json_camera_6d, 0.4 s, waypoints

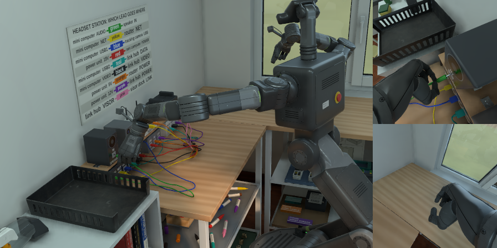R 435 -311 2221, -35 83 43, 20 -39 90, 6, tips 18 32 107, 18 63 107, 7 44 74, -10 40 66, -21 39 59. L -251 151 1767, -19 69 70, 38 -61 70, 0, tips 16 -38 107, 19 -52 108, 7 -45 63, -11 -43 56, -22 -42 51. Base. Camera 907, -6 -92 -38
{"right": {"position": [0.435, -0.311, 2.221], "rotation": [-0.916, -0.401, 0.027, 0.197, -0.388, 0.900], "gripper": 0.006, "thumb": [0.018, 0.032, 0.107], "index": [0.018, 0.063, 0.107], "middle": [0.007, 0.044, 0.074], "ring": [-0.010, 0.040, 0.066], "little": [-0.021, 0.039, 0.059]}, "left": {"position": [-0.251, 0.151, 1.767], "rotation": [-0.904, -0.400, 0.150, 0.384, -0.607, 0.695], "gripper": 0.000, "thumb": [0.016, -0.038, 0.107], "index": [0.019, -0.052, 0.108], "middle": [0.007, -0.045, 0.063], "ring": [-0.011, -0.043, 0.056], "little": [-0.022, -0.042, 0.051]}, "base": [0.000, 0.000, 0.000]}

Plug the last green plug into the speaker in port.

{"right": {"position": [0.435, -0.311, 2.221], "rotation": [-0.916, -0.401, 0.027, 0.197, -0.388, 0.900], "gripper": 0.006, "thumb": [0.018, 0.032, 0.107], "index": [0.018, 0.063, 0.107], "middle": [0.007, 0.044, 0.074], "ring": [-0.010, 0.040, 0.065], "little": [-0.021, 0.039, 0.059]}, "left": {"position": [-0.252, 0.150, 1.767], "rotation": [-0.904, -0.401, 0.149, 0.384, -0.607, 0.695], "gripper": 0.000, "thumb": [0.020, -0.056, 0.095], "index": [0.023, -0.035, 0.096], "middle": [0.007, -0.045, 0.063], "ring": [-0.011, -0.043, 0.056], "little": [-0.021, -0.041, 0.051]}, "base": [0.000, 0.000, 0.000]}
